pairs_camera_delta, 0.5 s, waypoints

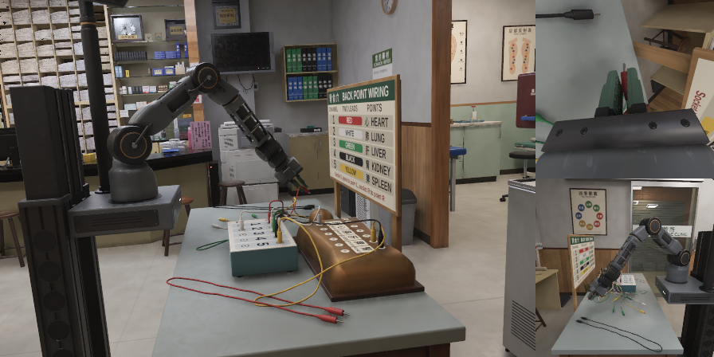R 129 29 1515, 68 72 14, 73 -67 -14, 11. Base. Camera 390, -6 -98 -16

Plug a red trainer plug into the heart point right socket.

position x=+7 y=-46 z=-59 rotation rx=+23.9 ry=+29.1 rz=+5.6 grip=-11 | base forward=+0 left=+0 turn_left=+0.0
